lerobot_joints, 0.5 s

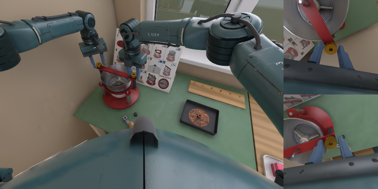R joints 92 -5 -109 52 -76 77 83, 541 44 209, 0 0 -100, -47 -88 0, 37. L joints 90 24 -104 50 99 -79 54, 615 229 209, 0 1 -100, -47 88 1, 37. Torso joints 483. Base. Head 1 53. Camera 104 1 623, 61 1 -79, 1 -100 0
{"right_j1.pos": 92.2, "right_j2.pos": -4.8, "right_j3.pos": -109.0, "right_j4.pos": 52.1, "right_j5.pos": -76.3, "right_j6.pos": 76.5, "right_j7.pos": 82.7, "right_grip.pos": 34, "left_j1.pos": 89.7, "left_j2.pos": 23.7, "left_j3.pos": -104.2, "left_j4.pos": 50.2, "left_j5.pos": 98.5, "left_j6.pos": -79.3, "left_j7.pos": 53.6, "left_grip.pos": 33, "t1.pos": 482.9, "forward.pos": 0.0, "left.pos": 0.0, "turn_left.pos": 0.0, "pan.pos": 0.7, "tilt.pos": 52.6}

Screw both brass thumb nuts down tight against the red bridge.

{"right_j1.pos": 90.8, "right_j2.pos": -4.6, "right_j3.pos": -106.2, "right_j4.pos": 51.9, "right_j5.pos": -79.3, "right_j6.pos": 78.2, "right_j7.pos": 24.7, "right_grip.pos": 34, "left_j1.pos": 90.7, "left_j2.pos": 23.4, "left_j3.pos": -106.9, "left_j4.pos": 49.9, "left_j5.pos": 101.1, "left_j6.pos": -78.3, "left_j7.pos": 111.5, "left_grip.pos": 33, "t1.pos": 483.6, "forward.pos": -0.1, "left.pos": -0.3, "turn_left.pos": 0.0, "pan.pos": 0.7, "tilt.pos": 52.6}
